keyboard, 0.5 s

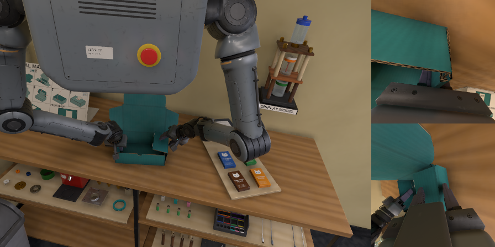R -15 745 918, -52 73 45, 82 57 2, 47. L -245 810 912, -2 86 50, -100 0 -4, 14. Base. Camera 836, 6 57 82, 99 -10 0

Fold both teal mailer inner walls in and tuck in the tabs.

R> a5 r1 s1 l1 L> x2
